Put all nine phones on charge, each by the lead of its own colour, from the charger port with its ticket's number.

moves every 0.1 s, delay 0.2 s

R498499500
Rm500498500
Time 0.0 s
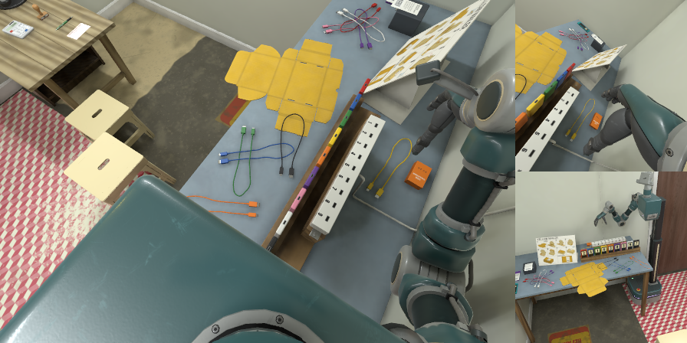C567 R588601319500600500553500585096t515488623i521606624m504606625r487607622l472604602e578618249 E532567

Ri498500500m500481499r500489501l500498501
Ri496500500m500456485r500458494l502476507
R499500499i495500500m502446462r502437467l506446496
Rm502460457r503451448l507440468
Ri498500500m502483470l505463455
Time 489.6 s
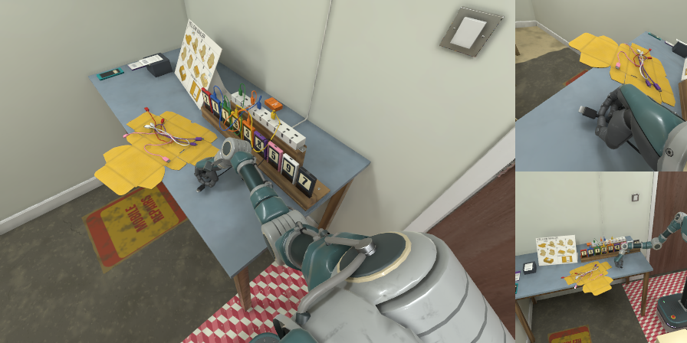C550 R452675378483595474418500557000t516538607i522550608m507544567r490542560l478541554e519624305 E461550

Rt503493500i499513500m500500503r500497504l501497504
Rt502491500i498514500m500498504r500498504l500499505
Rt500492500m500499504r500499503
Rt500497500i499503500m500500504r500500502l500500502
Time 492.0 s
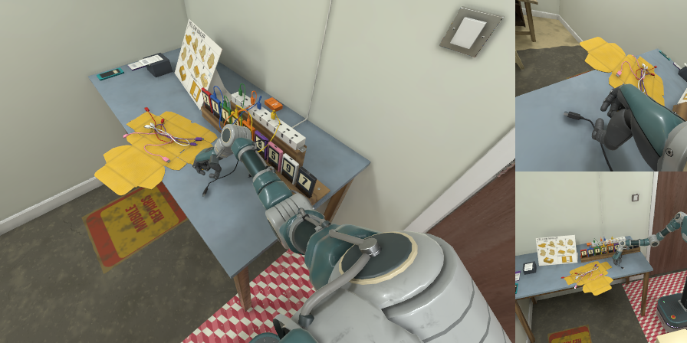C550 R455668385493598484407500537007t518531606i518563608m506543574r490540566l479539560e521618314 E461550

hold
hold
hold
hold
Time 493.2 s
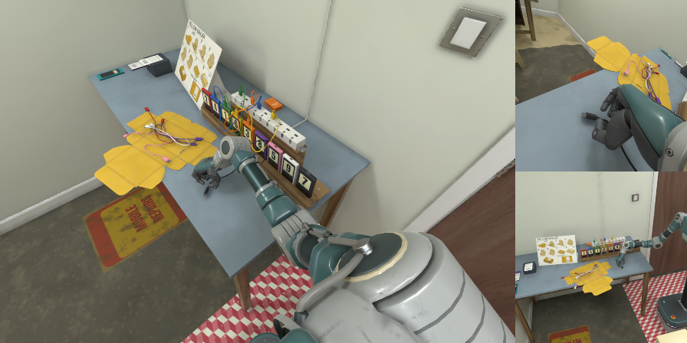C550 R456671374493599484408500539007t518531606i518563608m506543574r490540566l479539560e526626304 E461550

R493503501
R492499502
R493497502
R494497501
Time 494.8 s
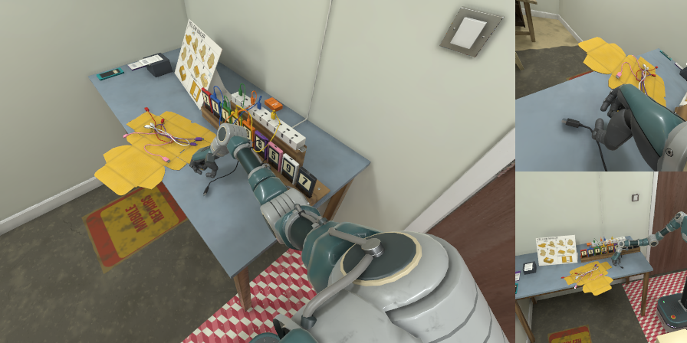C550 R453668386494598483407500537007t518531606i518563608m506543574r490540566l479539560e518616316 E461550

hold
R500489498502502499500t500498500i500502500
R500476498504504499500
R500463498506505498500t500499500
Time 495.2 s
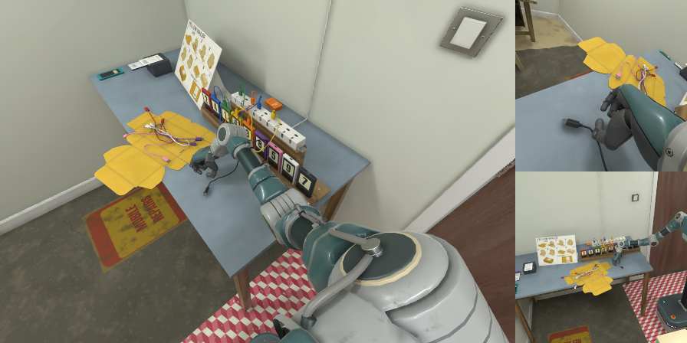C550 R453668386494598484407500537007t518531606i518563608m506543574r490540566l479539560e519616315 E461550

R502455498507507497500
R508448500509509496500
R515444502511510495500e509502500
R523444504513510495500
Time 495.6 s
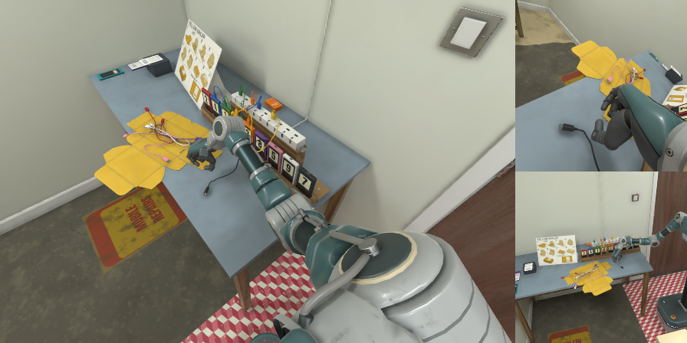C550 R453652386496600493411499546009t518529606i518565608m506543574r490540566l479539560e523619313 E461550

R529446505513510495500
R534450506514510494500
R538454508514510493500
R542460510514509493500
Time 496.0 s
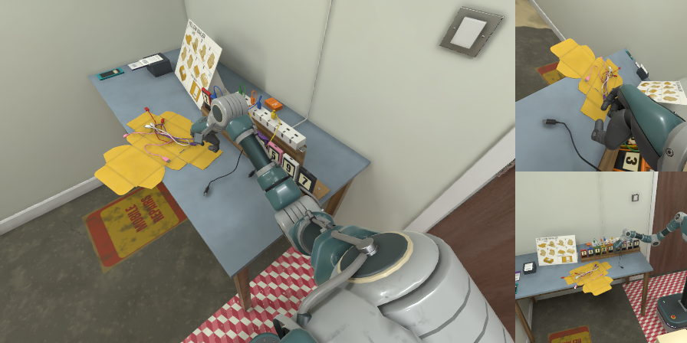C550 R464629389503599512419495558009t518529606i518565608m506543574r490540566l479539560e530619314 E461550

R546466513513509494500
R551476516512509495500
R554485519511508495500e529498498
R556497522509507496500
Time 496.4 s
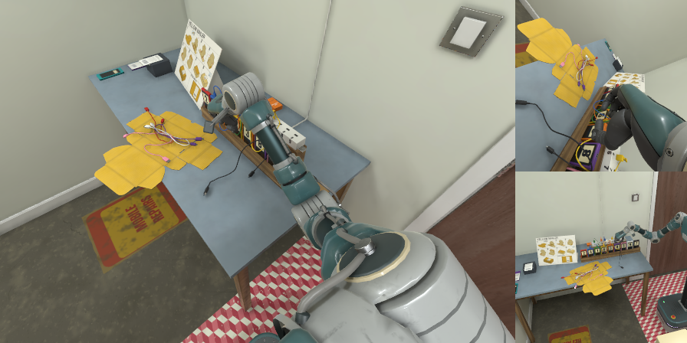C550 R482613396514594530427489567009t518529606i518565608m506543574r490540566l479539560e540617316 E461550

R555506523508506497500
R551516521507506497500
R543522517506505498500
R528530511504503498500
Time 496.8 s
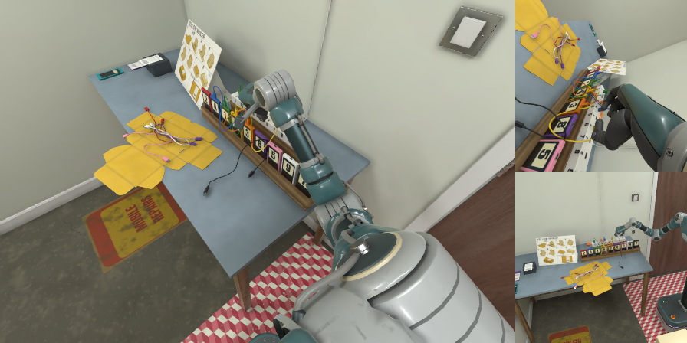C550 R505613406522589540433484572009t518529606i518565608m506543574r490540566l479539560e553617312 E461550

R514533506
R505532502
R502525500
R500514498
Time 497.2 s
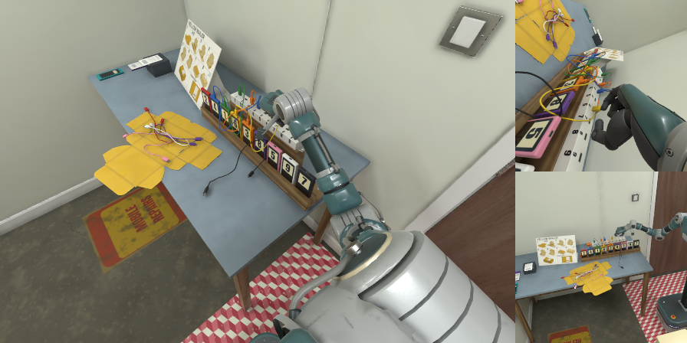C550 R516625411525587543435482574009t518529606i518565608m506543574r490540566l479539560e557620307 E461550

hold
hold
R500499499
R500500499
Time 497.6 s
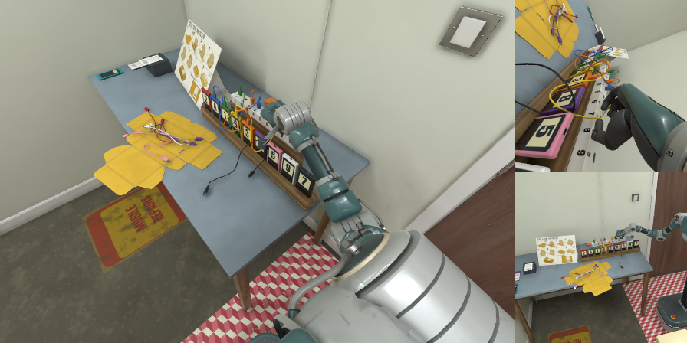C550 R516630411526586543435482574009t518529606i518565608m506543574r490540566l479539560e557621305 E461550

R500505499
R500512498
R500516498
R500516498
R500514498
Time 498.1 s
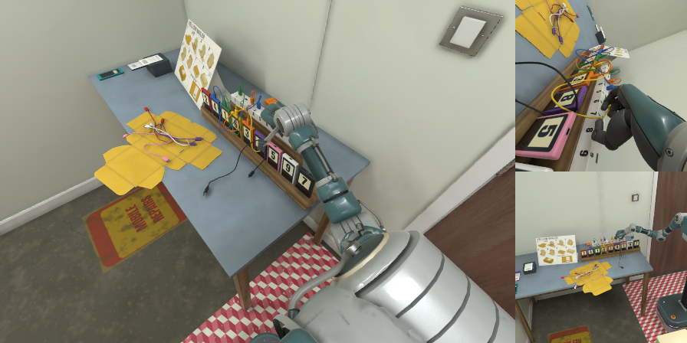C550 R516633411525586543435482574009t518529606i518565608m506543574r490540566l479539560e557622305 E461550

R500513498
R500512499
R500511500
R496506504
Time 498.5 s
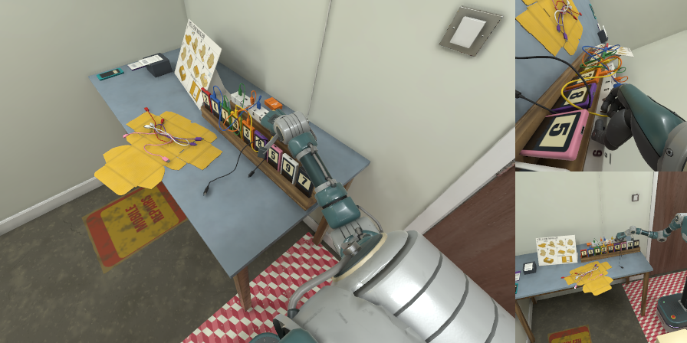C550 R516640411526586543435482574009t518529606i518565608m506543574r490540566l479539560e556623302 E461550

R492502508
R490499511
R490500512
R490499512
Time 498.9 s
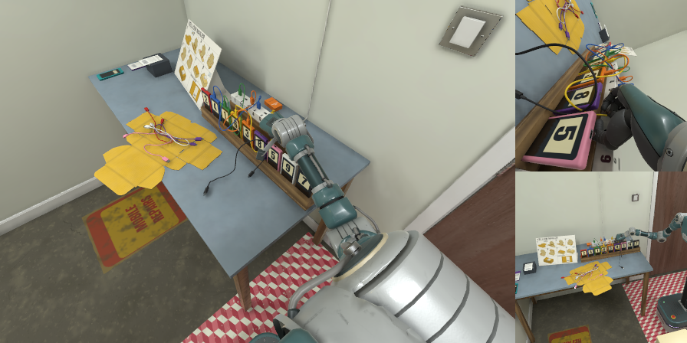C550 R514643414526586543435482574009t518529606i518565608m506543574r490540566l479539560e553623305 E461550

R490499512
R489499512
R490498511
R493498506
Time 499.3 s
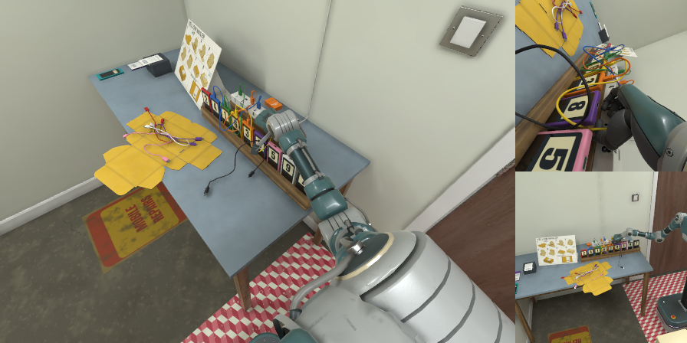C550 R511643419526586543435482574009t518529606i518565608m506543574r490540566l479539560e550621308 E461550

R498499500
R504498493
R507496489e505504492
R505491490
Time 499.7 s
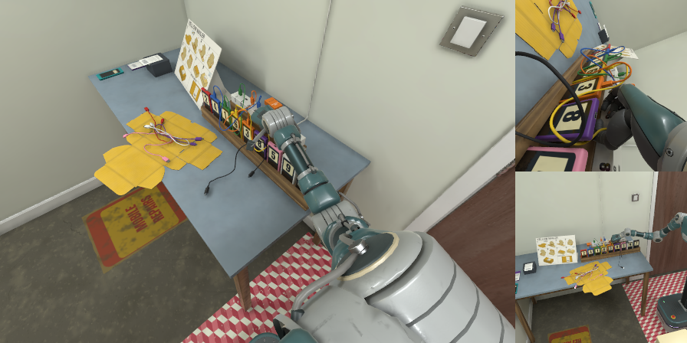C550 R508643422526586543435482574009t518529606i518565608m506543574r490540566l479539560e548620310 E461550

R501487494
R499485497
R498484497
R498484494
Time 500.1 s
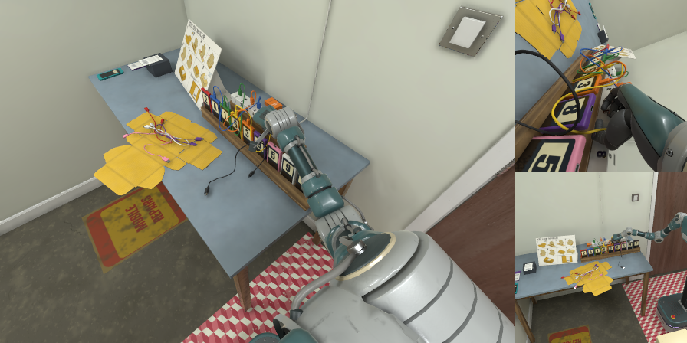C550 R510639419526586543435482574009t518529606i518565608m506543574r490540566l479539560e549621309 E461550

R498484493
R498486492
R498486493
R498485493
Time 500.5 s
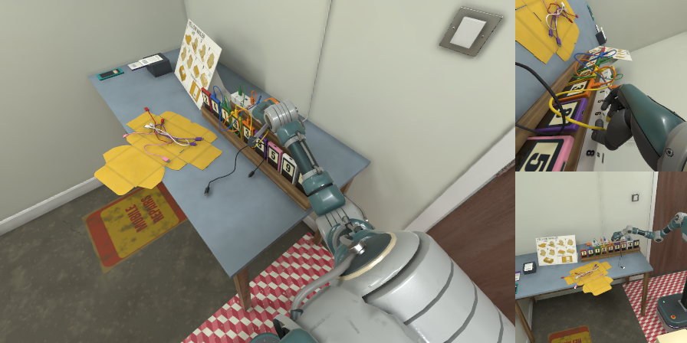C550 R509633417525586543435482574009t518529606i518565608m506543574r490540566l479539560e549620309 E461550

R498486493
R499490495
hold
hold
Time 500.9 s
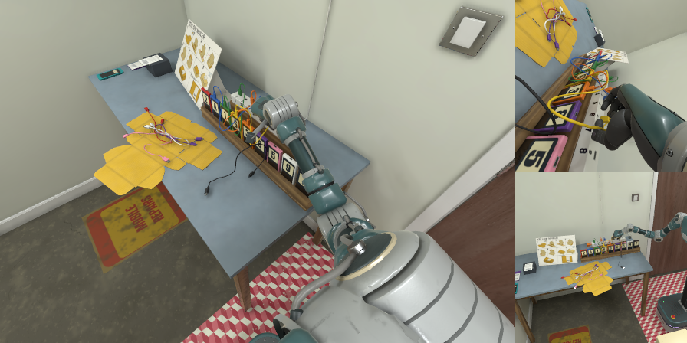C550 R508628415526586543435482574009t518529606i518565608m506543574r490540566l479539560e549620310 E461550

hold
hold
hold
hold
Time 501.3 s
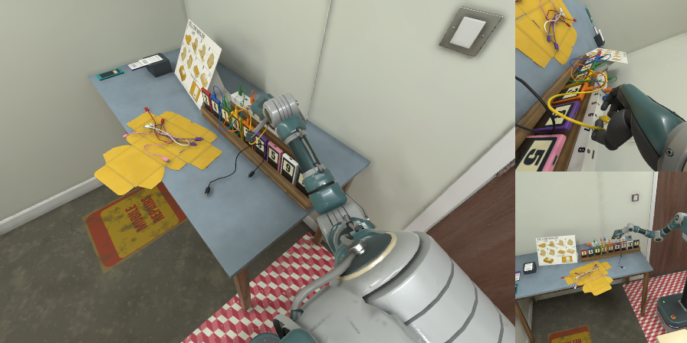C550 R508628415526586543435482574009t518529606i518565608m506543574r490540566l479539560e549620310 E461550

hold
hold
hold
R495497507
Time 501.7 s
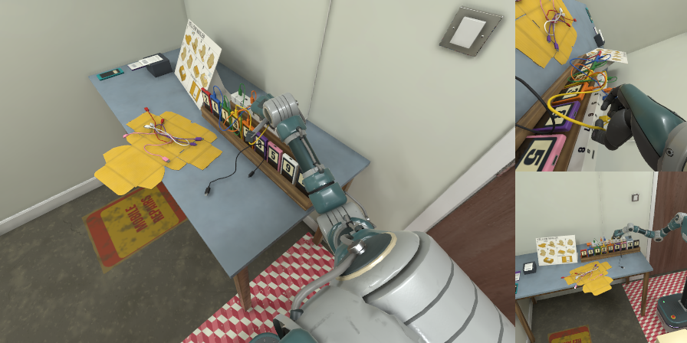C550 R508628415526586543435482574009t518529606i518565608m506543574r490540566l479539560e549620310 E461550

R490495516
R486496522
R485500523
R487504519
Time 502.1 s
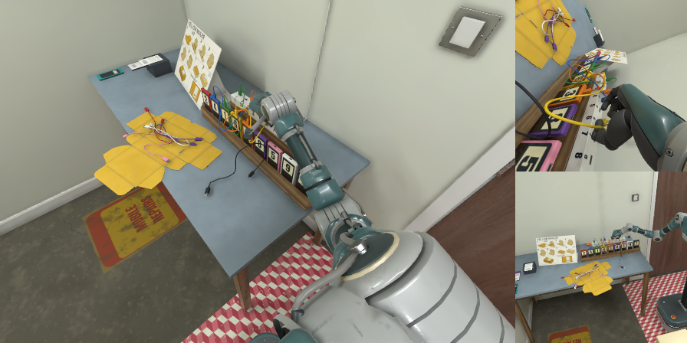C550 R506627420526586543435482574009t518529606i518565608m506543574r490540566l479539560e545617315 E461550

R491507514t499497500i499502499
R496510508t499496500i499504499
R498512505t500498500i500502500
R498511504t499493500i499506500
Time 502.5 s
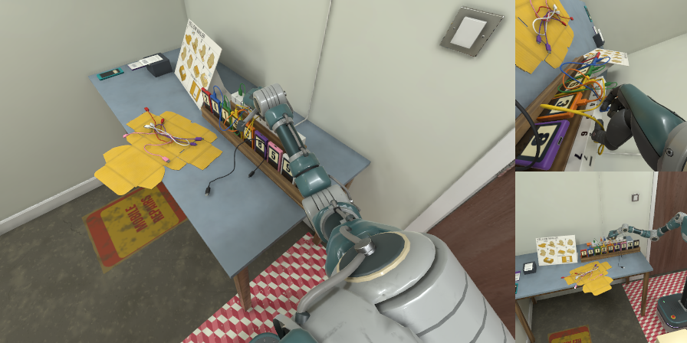C550 R501629427526587543435482574012t517528606i517566608m506543574r490540566l479539560e540614318 E461550

R497507504t500495500i500503500
R498503502t499490500i499507500
Rt498487502i498509503
Rt498487502
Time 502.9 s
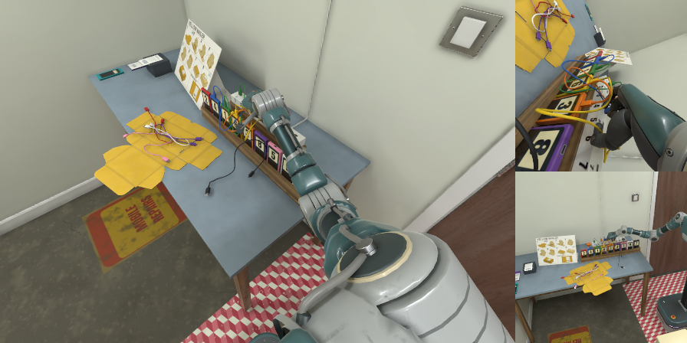C550 R500633429526587543435482574020t517522606i517571608m506543574r490540566l479539560e539614319 E461550

Rt498491502
hold
Rt499497504i500503503
Rt500499504
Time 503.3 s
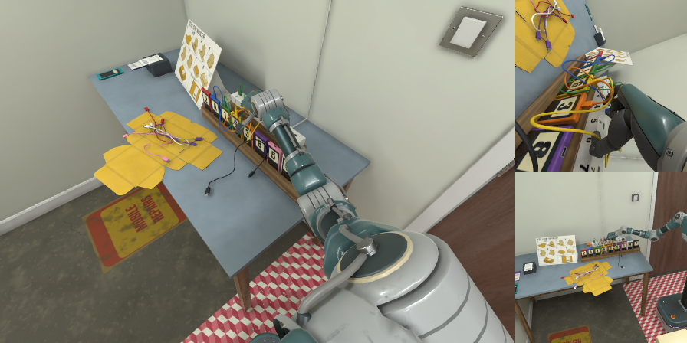C550 R500634430526586543435482574039t515507609i515580610m506543574r490540566l479539560e539614319 E461550

R501498498t500501504
R503495495t501504501
R505490492t501505499
R505483490
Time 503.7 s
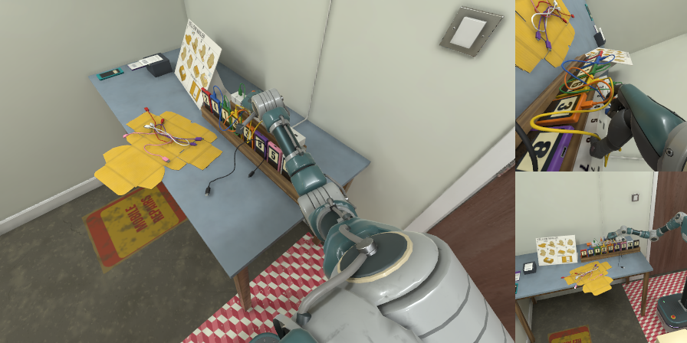C550 R501633429526586543435482574041t514506614i515583613m506543574r490540566l479539560e539614319 E461550

R503477490
R501473491
R500472493
R499481495
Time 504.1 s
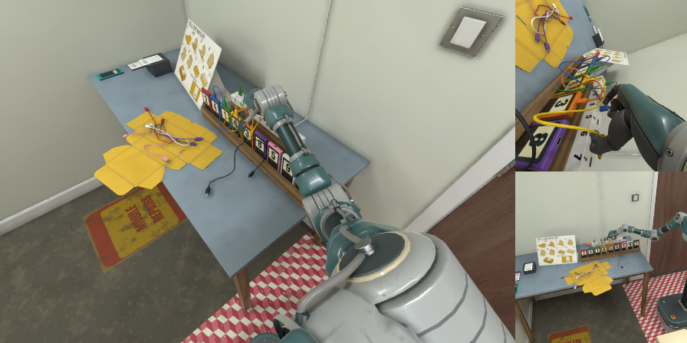C550 R502626426526586543435482574037t515511612i515583613m506543574r490540566l479539560e542614319 E461550

Rt500501500
hold
R500499498t499501500
hold
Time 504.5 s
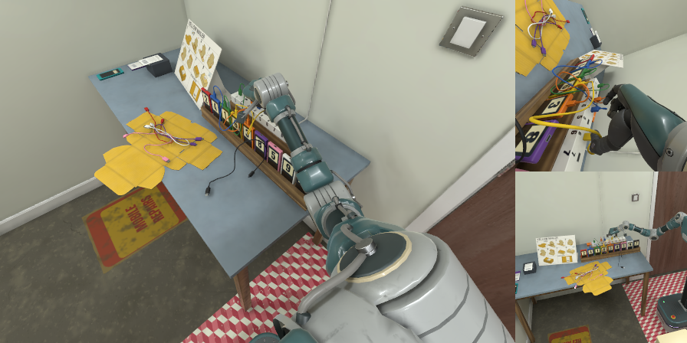C550 R502620425526586543435482574037t515511612i515583613m506543574r490540566l479539560e542613320 E461550

hold
hold
R498503501496503496500
R496507502491506491500
R493511504486508487500
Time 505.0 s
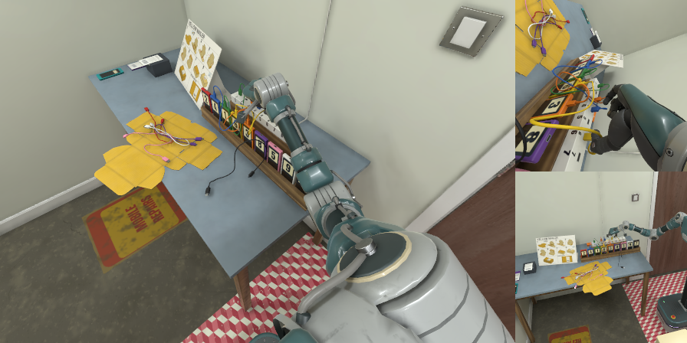C550 R502620425526587543435483574036t515512612i515583613m506543574r490540566l479539560e542613320 E461550

R493513504484509484500
R493513505484509484500
R494512504485509485500
R495509503487508487500t501499501
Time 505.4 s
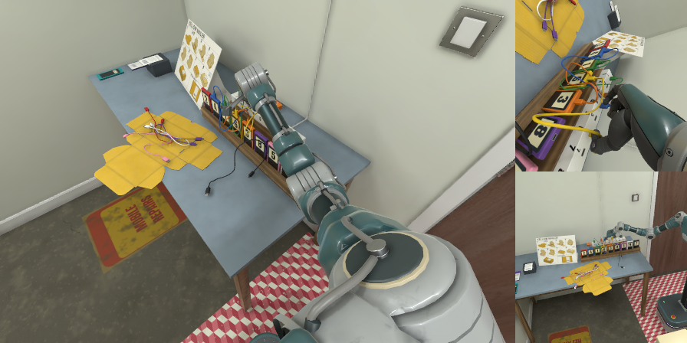C550 R500626426550585518446514583036t515512612i515583613m506543574r490540566l479539560e528602329 E461550

R496507501490506490500
R498505499494503494500
Rt500500499
R504499495
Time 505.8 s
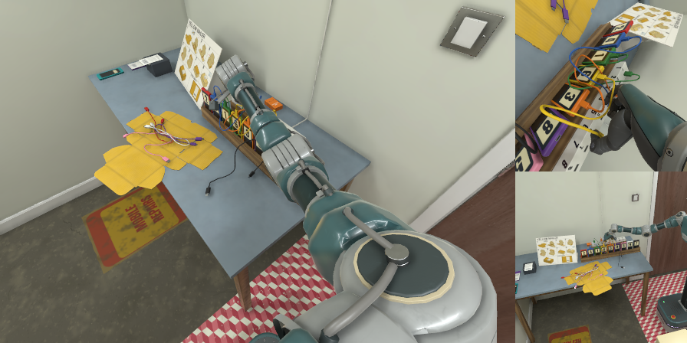C550 R500630427563578500457535583037t516511613i515583613m506543574r490540566l479539560e517591334 E461550

R507497491
R508494487
R508490486
R505483487
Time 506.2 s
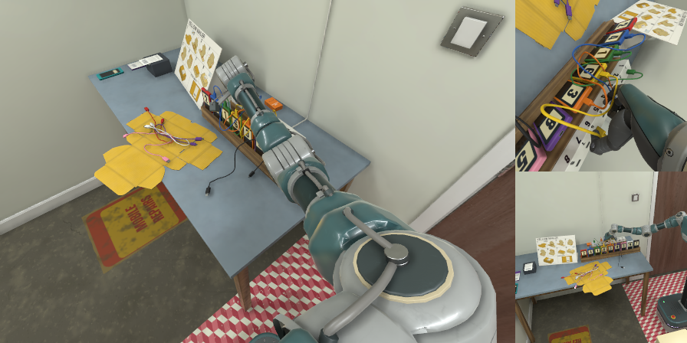C550 R502629424563578500457534583037t515511612i515583613m506543574r490540566l479539560e520594333 E461550

R501477488
R495471489
R493472491
R494481494
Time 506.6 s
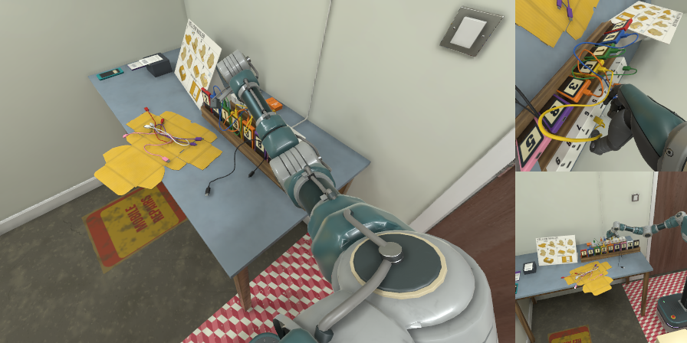C550 R502621420563578500457534583037t515511612i515583613m506543574r490540566l479539560e523596332 E461550

hold
hold
hold
R500498498
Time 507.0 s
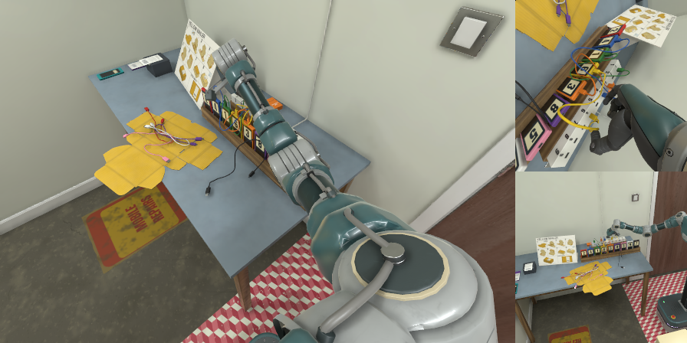C550 R501616419563578500457534583037t515511612i515583613m506543574r490540566l479539560e522595333 E461550

hold
hold
hold
hold
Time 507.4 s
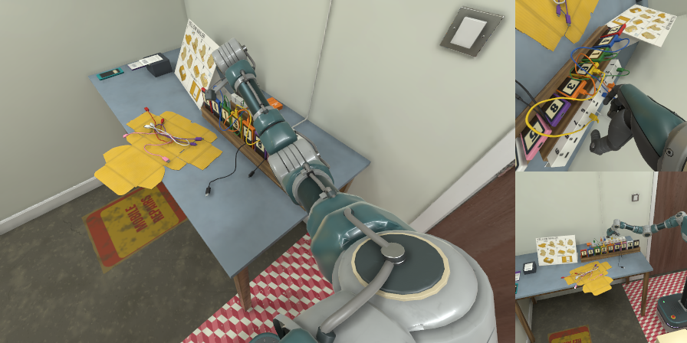C550 R501616419563578500457535583037t515511612i515583613m506543574r490540566l479539560e522595333 E461550

R501488498503501504500t500503496i500497496
R501477498506501508500t501509494i501491494
R502474497510502515500t502512495i502488495
R503480496512502520500t502512498i502490498
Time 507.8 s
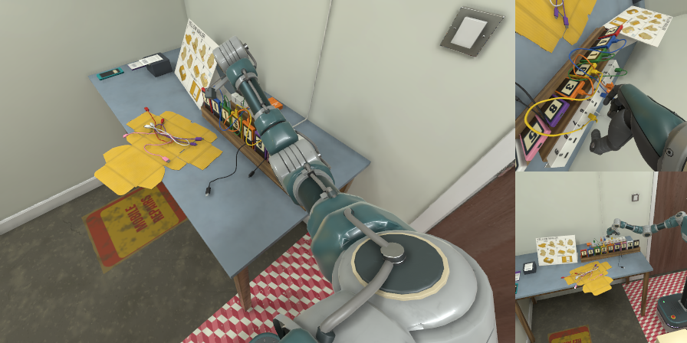C550 R501612419558581503456529585031t516515608i516578610m506543574r490540566l479539560e523595333 E461550

R503485497512502520500t501510500i501490500
R503489497510502516500i500495500
R501494498505502509500t500504500i500495500
R500498498502501503500t500498500
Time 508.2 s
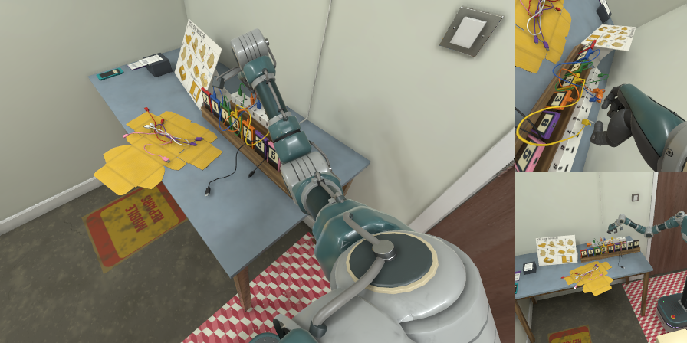C550 R501605419535592515454503589011t517528607i517566608m506543574r490540566l479539560e529602329 E461550

Rt500499500
Rt500502500i500499500
Rt500503498i501495498m500500499r500500499 B501499501
Rt500501499i500499499m499500500 B504495510
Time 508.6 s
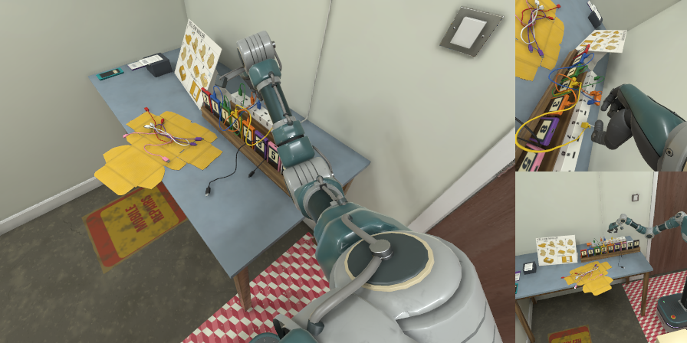C550 R501605419533593517455500589009t517529607i518563608m506543574r490540566l479539560e530603328 E461550

Rt500501500i500501500 B509486527
Rt500500501m500500501 B516477547
B521470560
B523468564
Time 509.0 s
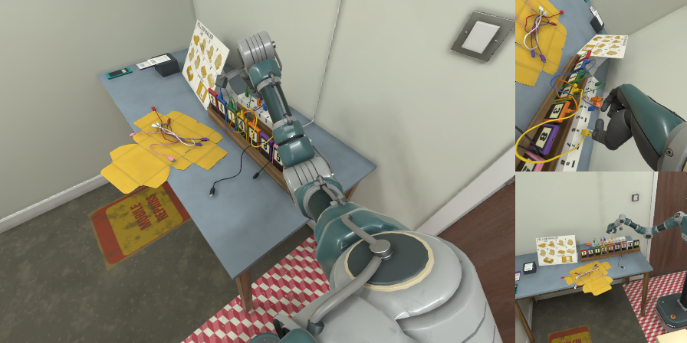C550 R501605420533593517455500589007t517531606i518563607m506543574r490540566l479539560e529603330 E461550

B521469560
B517475549
B511484532
B505494513
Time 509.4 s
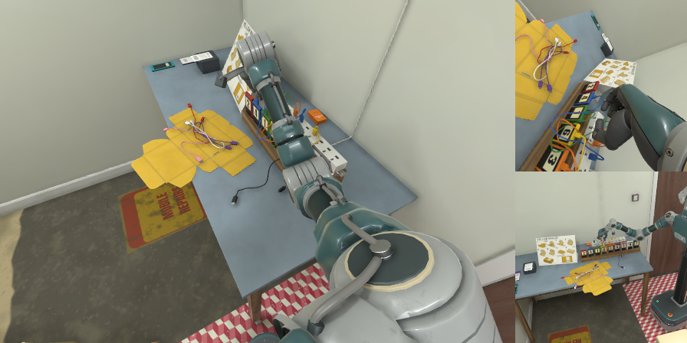C551 R501606419533593516455500589007t517531607i518563607m506543575r490540566l479539560e529603327 E461550

hold
hold
hold
hold
